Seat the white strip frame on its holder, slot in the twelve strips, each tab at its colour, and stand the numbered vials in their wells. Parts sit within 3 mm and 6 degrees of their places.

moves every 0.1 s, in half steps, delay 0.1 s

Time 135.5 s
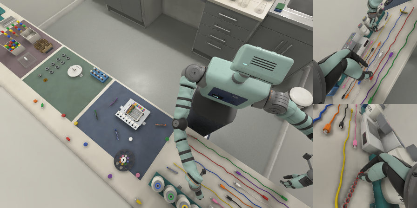C567 R552748209500600501535501406000t513531605i514546606m506537562e528702301 L655706227500600500581500558008t513476605i513446605m506464562e717700284

Rt500503499
Rt501506498i501494498m500500498
R498492504m500500497
R498484504t500507498i501492498
R499472506m500500497
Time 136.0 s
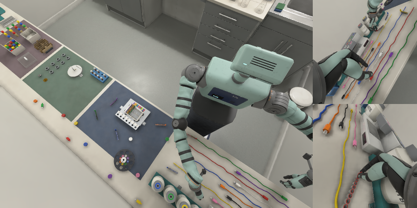C567 R552747209500600501535501406000t513532605i514544606m506537560e527702301 L655706227500600500581500558008t513476605i513446605m506464562e717700284

R499458506
R500456503
R500464503t502508497i501495498m500500498
R498478504
R498488504
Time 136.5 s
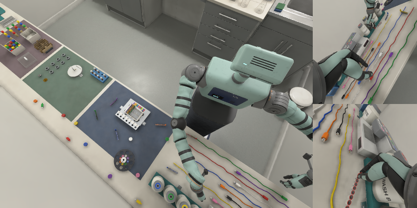C567 R552738209500600500535500406000t512531605i514543605m506537557e525699301 L655706227500600500581500558008t513476605i513446605m506464562e717700284

hold
hold
hold
R501484504 L500492503
R501466504 L500488503
R500440503 L498486504
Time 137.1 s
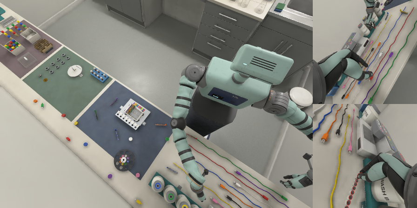C567 R552737209500600501535501406000t513530605i514542605m506537556e525698301 L655705227500600500581500558008t513476605i513446605m506464562e717700284

R500416503 L498488504
R498404504 L500492503
R499400506 L500494503
R501402504
R500410503
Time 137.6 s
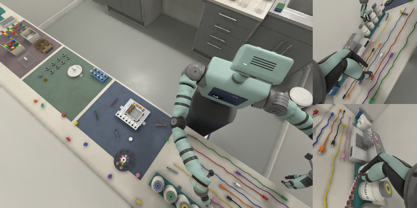C567 R552715209500600500535500406000t513530605i514542605m506537556e523688299 L655704227500600500581500558008t513476605i513446605m506464562e718698284

R498434504
R498458504
R498478504
hold
hold
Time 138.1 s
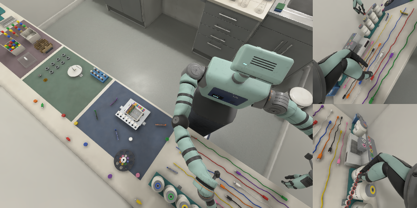C567 R552700209500600501535501406000t513530605i514542605m506537556e525679297 L655704227500600500581500558008t513476605i513446605m506464562e718698284

hold
hold
L498496504
L497496505
hold
L498498504
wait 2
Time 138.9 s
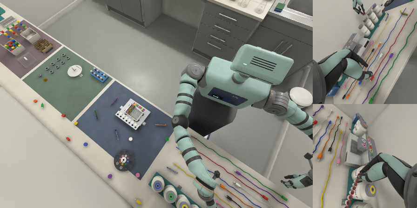C567 R552700209500600501535501406000t513530605i514542605m506537556e525679297 L655704227500600500581500558008t513476605i513446605m506464562e718698284

B499497500
B496487501
L497494505 B491473503
B487460504
B484452504
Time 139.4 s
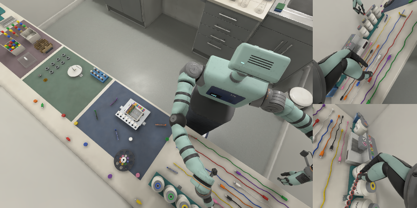C567 R548700213499600501536501407000t513530605i514542605m506537556e520679301 L651705232499600501581500559008t513476605i513446605m506464562e714698289

B484449504
B485452504
R509500495500500500500 B487460504
B491473503
B496488501
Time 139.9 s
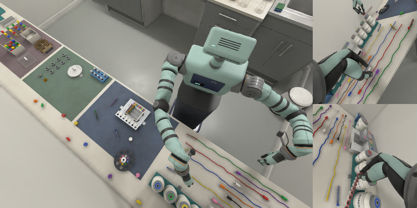C567 R529700232501600500537500407000t513530605i514542605m506537556e502679318 L631703253500600500580500560008t513476605i513446605m506464562e695698309

hold
hold
hold
hold
hold
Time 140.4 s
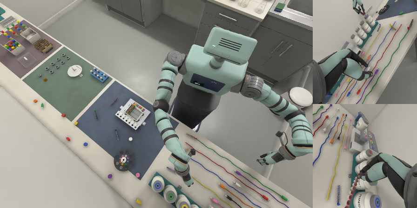C567 R530700232500600501537501407000t513531605i514542605m506537556e500679320 L632704252500600500580500560008t513476605i513446605m506464562e693698311

hold
hold
hold
hold
R491496518
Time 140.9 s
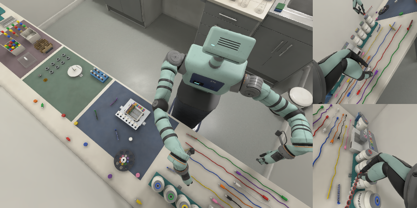C567 R529700232500600500537500407000t513531605i514543605m506537556e499679320 L631704253500600500580500560008t513476605i513446605m506464562e693698311

R478496536
R463496559500496500500
R453496581502492499500
R446498591502490499500
R446498594503488500500
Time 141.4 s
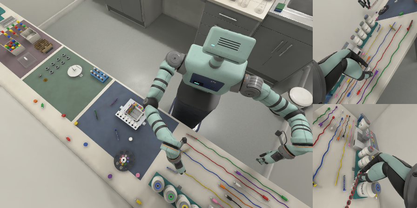C567 R521700247500600500540500409000t513531605i514543605m506537556e486686327 L631704253500600500580500560008t513476605i513446605m506464562e693698311

R446496594503484500500
R444496596504482502500
R444498596504478502500
R443498594504474502500
R443496594506472501500
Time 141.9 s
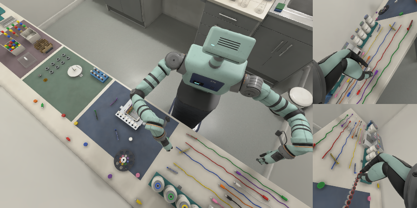C567 R506700272498600500555501417000t513531605i514543605m506537556e465693344 L631704253500600500580500560008t513476605i513446605m506464562e693698311

R444496596506470501500e454506569
R443498594504466502500e461506569
R446498591504462502500
R449496589505462503500
R452496584504462505500
